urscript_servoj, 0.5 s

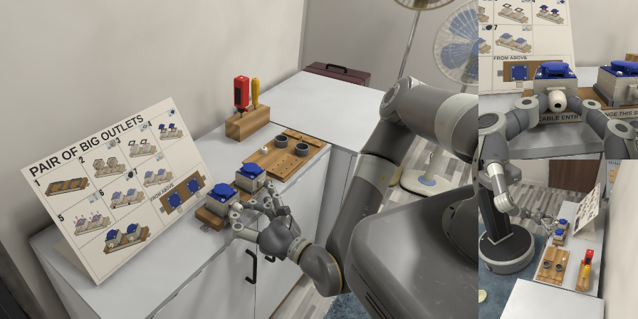R joints 28 101 23 121 -10 -120 87, 515 181 51, 91 41 -1, 40 -91 -5, 20, tips 0 -24 176, 30 106 171, 0 19 179, -30 109 170. Torso joints 779. Base. Camera -88 411 674, 76 -29 -58, -36 -93 -1
servoj([0.4933, 1.7582, 0.4054, 2.1162, -0.1671, -2.1026, 1.5182])
rq_move(221)
set_thumb([0.000, -0.024, 0.176])
set_index([0.030, 0.106, 0.171])
set_middle([0.000, 0.019, 0.179])
set_ring([-0.030, 0.109, 0.170])
set_torso([0.779])
set_base([0.000, 0.000, 0.0000])

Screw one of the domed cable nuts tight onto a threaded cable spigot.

servoj([0.3009, 1.6622, 0.2772, 2.0987, 0.0163, -2.2900, 0.9866])
rq_move(226)
set_thumb([0.000, -0.021, 0.176])
set_index([0.030, 0.124, 0.157])
set_middle([0.000, 0.014, 0.178])
set_ring([-0.030, 0.125, 0.157])
set_base([0.000, 0.000, 0.0001])
